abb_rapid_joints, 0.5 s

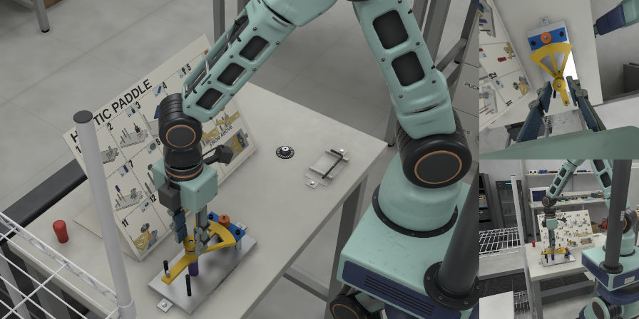R joints -29 21 6 121 -4 38 -46, 365 224 119, 0 -1 -100, -99 11 0, 37. Torso joints 378. Base. Camera -88 796 1008, 38 -62 -69, -86 -52 0
MoveAbsJ [-28.8,21.5,6.0,121.1,-4.1,37.8,-46.3], vmax, fine, tool0;
g_MoveTo 36.6;
Set_torso [377.9];
Set_base [0.0,0.0,0.0];

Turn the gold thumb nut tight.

MoveAbsJ [-15.3,22.7,21.4,121.1,-13.3,38.6,-102.1], vmax, fine, tool0;
Set_base [-0.1,0.0,0.0];
